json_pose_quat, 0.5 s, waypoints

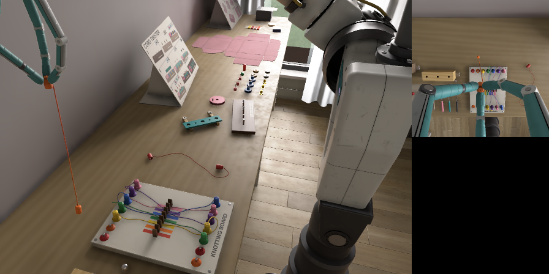R 564 126 404, 0 0 -100, -43 -90 0, 8, tips 0 -10 198, 9 5 198, -9 5 198. Base. Camera 114 502 645, 28 -76 -59, -93 -36 1
{"arm": {"position": [0.564, 0.126, 0.404], "rotation": [0.000, -0.976, 0.218, -0.001], "gripper": 0.008, "thumb": [0.000, -0.010, 0.198], "index": [0.009, 0.005, 0.198], "middle": [-0.009, 0.005, 0.198]}, "base": [0.000, 0.000, 0.000]}

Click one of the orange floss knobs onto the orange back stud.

{"arm": {"position": [0.591, 0.157, 0.340], "gripper": 0.005, "thumb": [0.000, 0.002, 0.193], "index": [-0.009, -0.005, 0.190], "middle": [0.009, -0.005, 0.190]}}
